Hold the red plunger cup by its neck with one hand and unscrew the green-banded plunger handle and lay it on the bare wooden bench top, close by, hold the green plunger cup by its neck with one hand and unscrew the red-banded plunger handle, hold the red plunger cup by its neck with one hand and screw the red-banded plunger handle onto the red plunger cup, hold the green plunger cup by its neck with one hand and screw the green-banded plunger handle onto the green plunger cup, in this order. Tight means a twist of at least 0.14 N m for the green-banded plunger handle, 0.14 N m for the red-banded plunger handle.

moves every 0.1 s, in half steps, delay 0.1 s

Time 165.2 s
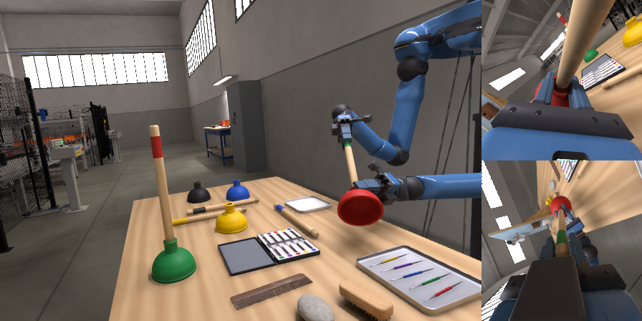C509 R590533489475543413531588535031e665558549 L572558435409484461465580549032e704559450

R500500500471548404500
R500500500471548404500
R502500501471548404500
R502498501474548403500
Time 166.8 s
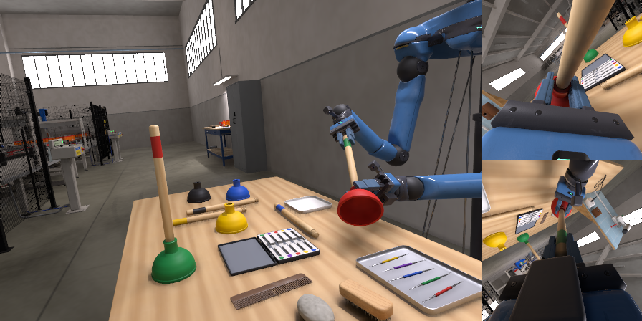C509 R590533489475543413578455456021e666558549 L572558435409484461465580549032e704559450

R502498501527452595500
R502498501529452596500
R502498501528452598500
R502500501529452596500
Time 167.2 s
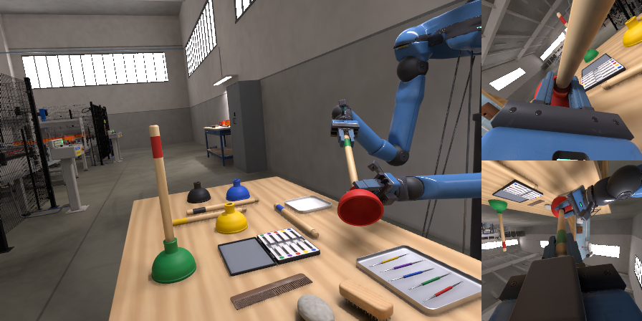C509 R590533489475543413596523484021e666558549 L571558435409484461465580549032e704559450

R500500500529452596500
R499500502529452596500
R499498502529452596500
R502498501529452596500
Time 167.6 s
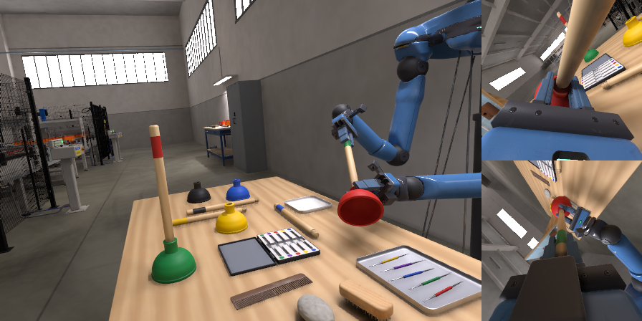C509 R590533489475543413554581524021e666558550 L571558435409484461465580549032e704559450

R502500501529452596500
R502500501529452596500
R501500503529452596500
R501500503529452596500
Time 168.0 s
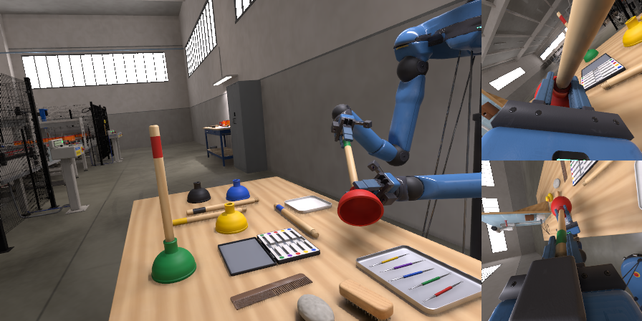C509 R590533489475543413475584548021e666558550 L571558435409484461465580549032e704559450

R500500500529452596500
R500498500531452597500
R502498501531452597500
R502500501529452596500
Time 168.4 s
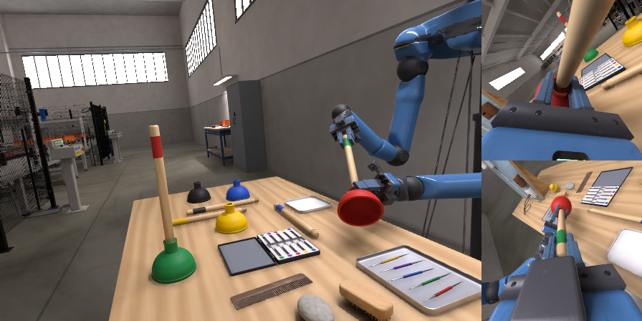C509 R590532489475543413413530539021e666558550 L571558435409485461465580549032e704559450

R501500503529452596500 L500498500497500501500
R501500503529452596500
R502500501529452596500
R502498501529454596500
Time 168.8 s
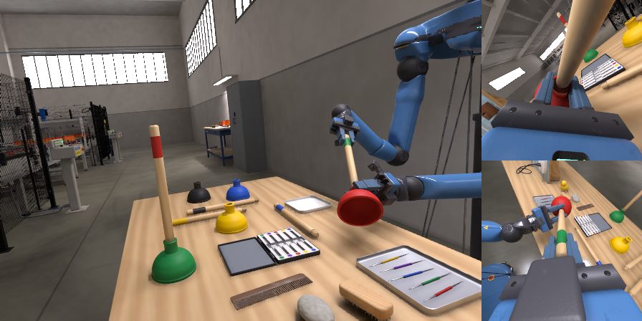C509 R590532489475543413410456504021e666558550 L571558435409484461465579549032e704559450

R502498501529452596500
R502498501529452596500
R501500503528452598500
R501500503528452598500
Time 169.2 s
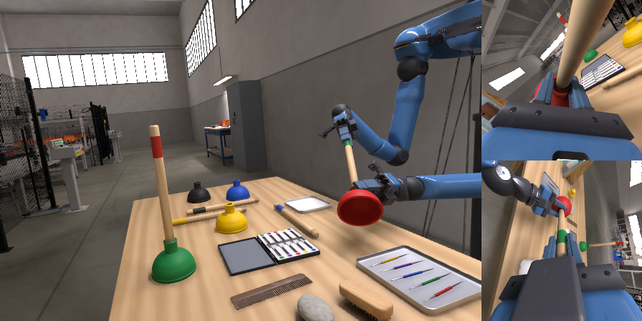C509 R590532490475543413468412465021e666558550 L571558435409484461465579550032e704559450

R500498500529452596500 L500498500498498499500
R500498500525456590510
R502500501516474556500
R502500501506492519500
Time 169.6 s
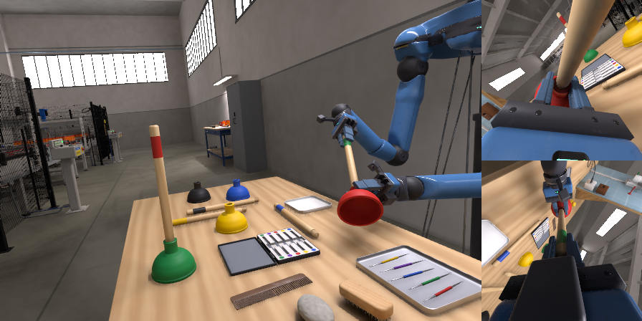C509 R590532490476543413546426451021e665558550 L571557435409484461465580549032e704559450

hold
hold
hold
R500498500498504495500
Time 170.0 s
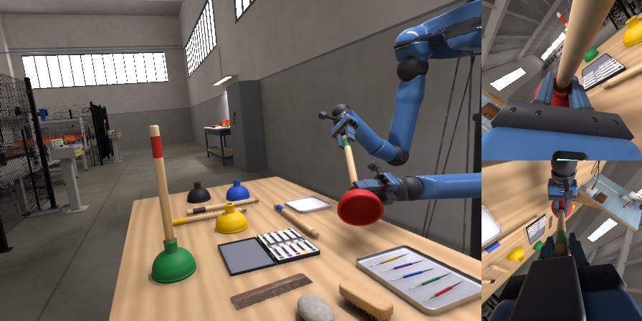C509 R590532490475543413554432451031e666558550 L571557435410484461465580548032e704559450

R500498500489520460500
R500500500477538423500
R500500500473546405500 L502500501502500501500
R502500501474548403500
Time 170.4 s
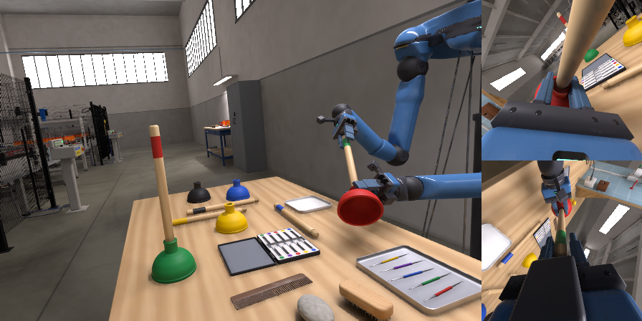C509 R590532490475543413513413453031e666558550 L571557435410484461465580548032e704559450

R502498501473548405500
R501500498471548404500
R500500500471548404500
R500500500474548403500
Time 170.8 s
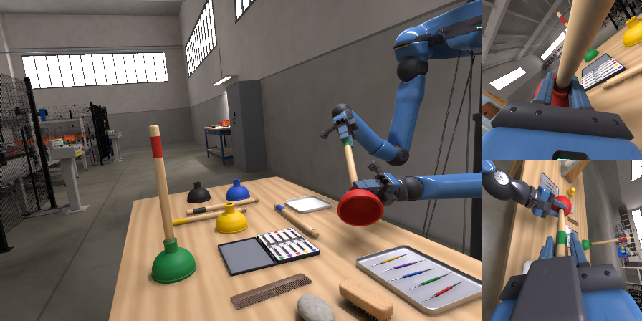C509 R590532490475543413445420476031e666558550 L571558435410484460464580549032e704559450

R500498500474548403500
R500498500471548404500
R502500501471548404500
R502500501473546405500
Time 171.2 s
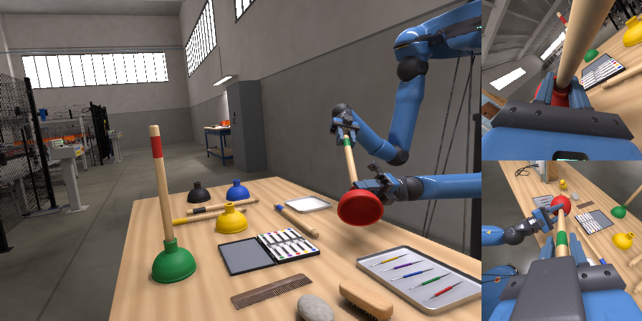C509 R590532490475543413404479517031e666558550 L571558435410484460465580549032e704559450

R502498501473546405500
R500498500472548402500
R500500500472548402500
R500500500473548405500
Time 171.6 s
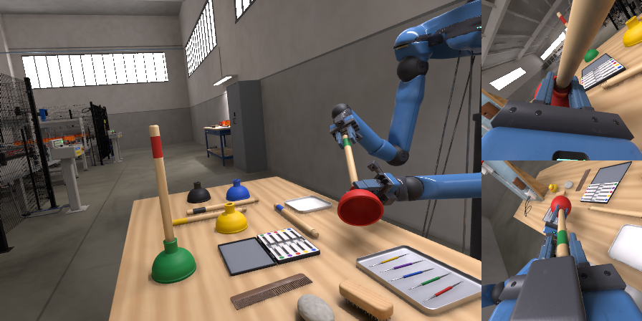C509 R590532490475543413428552546031e666558550 L571558435410484460464580549032e704559450

R500500500473548405500
R503498499471548404500
R502498501471548404500
R500500500472548402500
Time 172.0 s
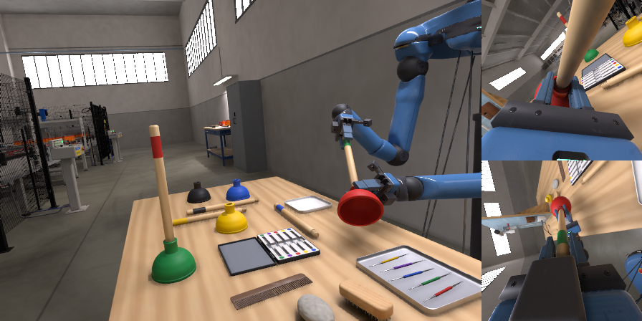C509 R590532490475543413501590544031e666558550 L571558435410484460464580549032e704559450

R500500500474548403500
R500500500473548405500
R500498500471548404500
R502498501471548404500
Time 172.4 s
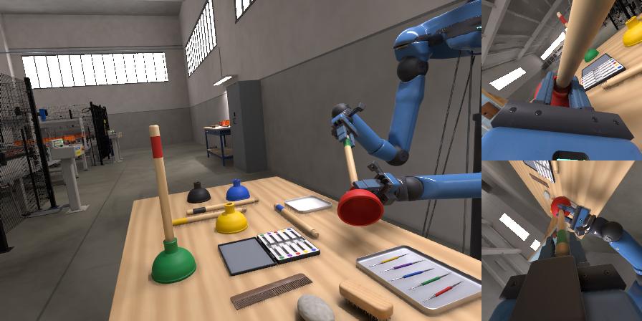C509 R590532490475543413573567512031e666558550 L571558435410484460465580549032e704559450

R502498501471548404500
R500500500472548402500
R500500500474548403500
R500500500475544410469
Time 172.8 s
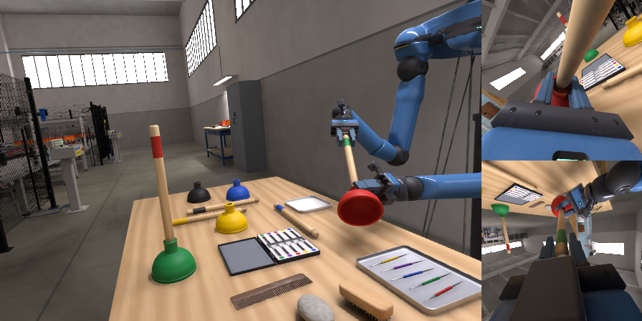C509 R590532490475543413596498472031e666558550 L571558435410484460464580549032e704559450

R502498501483528446500
R502498501494510481500
hold
R501500498
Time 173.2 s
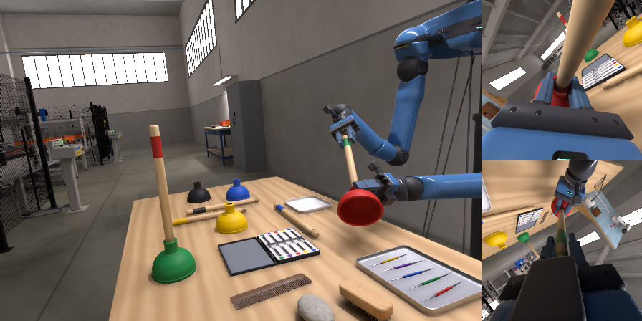C509 R590532490475543413578455456022e666558550 L571558435409484461465580549032e704559450

hold
L500498500
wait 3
R500500500513480540500
R500500500525460583500
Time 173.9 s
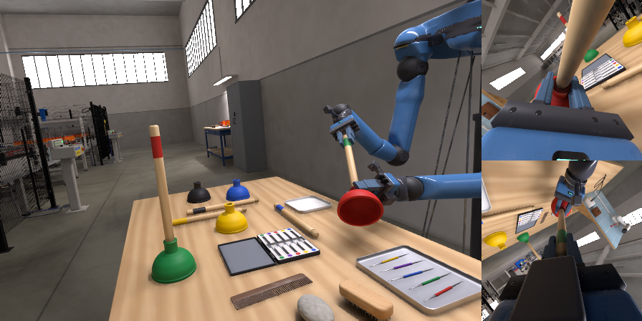C509 R590532490475543413578455456021e666558550 L571558435410484461464580549032e704559450

R500500500527452595500
R502500501529452596500
R502500501529452596500
R500500500529452596500
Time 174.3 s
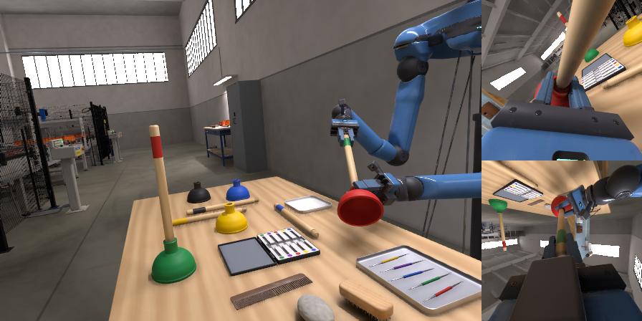C509 R590532490475543413596523484021e666558550 L571558435410484460464580549032e704559450

R500500500529452596500
R500500500529452596500
R502500501529452596500
R502498501529452596500
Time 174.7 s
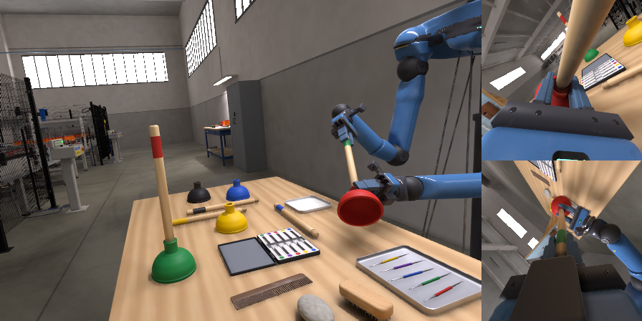C509 R590532490475543413553581524021e666558550 L571558435410484460464580549032e704559450

R500498500529452596500
R500500500529452596500
R500500500529452596500
R500500500529452596500
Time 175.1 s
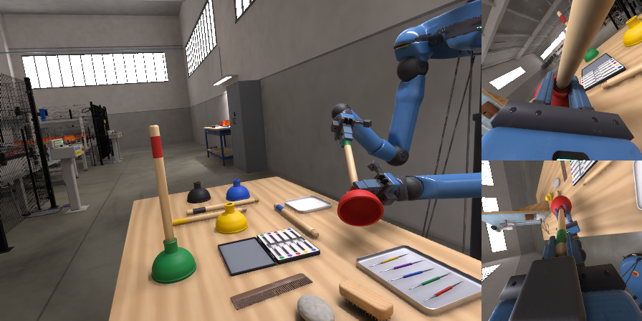C509 R590532490475543413465580549021e666558550 L571558435410484460465579549032e704559450

R502500501529452596500
R502500501528452598500
R500498500529452596500
R500498500527452595500
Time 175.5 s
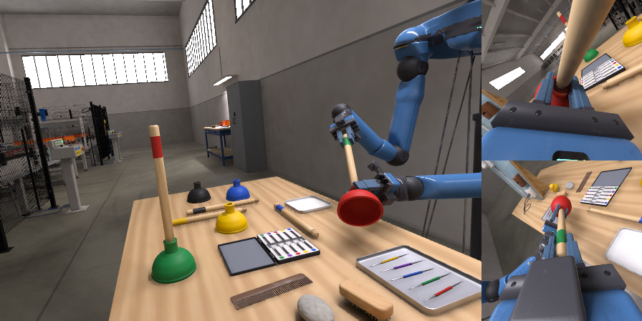C509 R590532490475543413413529539021e666558550 L571558435410484460465579549032e704559450

R500500500528452598500
R502500501528452598500
R502498501527454595500
R500498500527452595500
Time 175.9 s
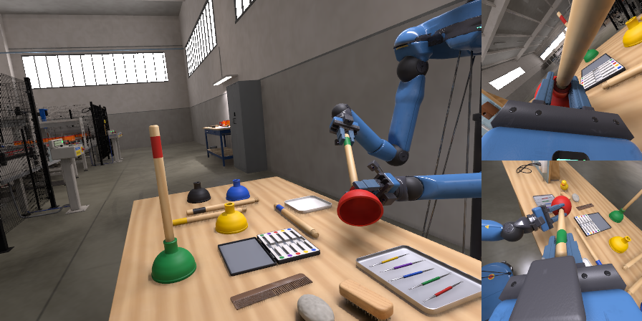C509 R590532491475543413411455503021e666558550 L571558435409484461465579549032e704559450

R500498500528452598500
R500500500528452598500
R502500501527452595500
R502500501529452596500
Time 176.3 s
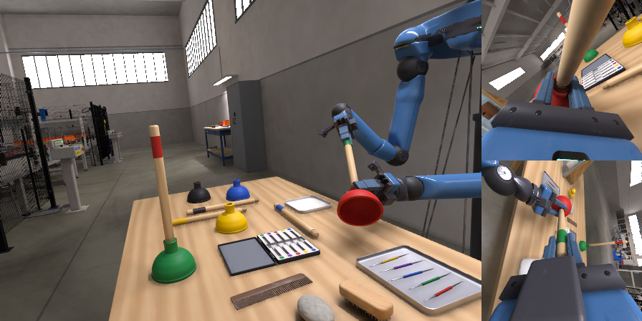C509 R590532491475543413468412465021e666558550 L571558435409484461465579549032e704559450

R502500501528452598500
R500500500525456590521
R500500500516472556500
R500498500506490519500
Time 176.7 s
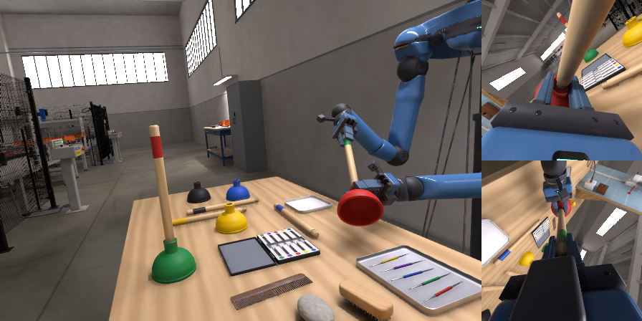C509 R590532491475543413551429451021e666558550 L571558435410484461464580549032e704559450

hold
hold
hold
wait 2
R500500500489520460500
